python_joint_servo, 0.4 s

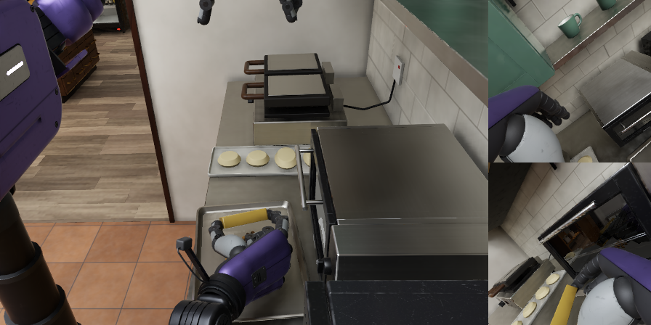R joints 48 43 -79 114 -141 7 -86, 574 78 97, -27 92 -27, 96 28 1, 71, tips 26 15 218, 26 147 219, 11 79 109, -18 75 98, -39 73 89. L joints 122 54 -77 122 91 -99 68, 593 300 532, 0 0 -100, -100 0 0, 168, tips 26 19 216, 37 -182 218, 7 -183 219, -22 -184 213, -49 -181 180. Torso joints 546. Camera 638 -681 774, -6 83 -55, 100 4 -5
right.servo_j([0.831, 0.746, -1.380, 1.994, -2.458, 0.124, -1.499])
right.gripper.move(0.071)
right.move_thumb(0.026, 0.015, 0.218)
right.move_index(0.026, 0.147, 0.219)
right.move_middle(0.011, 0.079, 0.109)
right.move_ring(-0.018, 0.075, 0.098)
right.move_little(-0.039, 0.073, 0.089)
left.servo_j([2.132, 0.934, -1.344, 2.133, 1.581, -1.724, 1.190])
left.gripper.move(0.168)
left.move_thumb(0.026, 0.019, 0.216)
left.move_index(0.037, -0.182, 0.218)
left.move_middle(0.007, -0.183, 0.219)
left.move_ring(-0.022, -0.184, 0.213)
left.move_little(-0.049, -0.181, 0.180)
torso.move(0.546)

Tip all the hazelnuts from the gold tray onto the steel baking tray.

right.servo_j([0.808, 0.744, -1.358, 1.997, -2.463, 0.132, -1.497])
right.gripper.move(0.056)
right.move_thumb(0.027, 0.025, 0.218)
right.move_index(0.027, 0.137, 0.219)
right.move_little(-0.038, 0.072, 0.089)
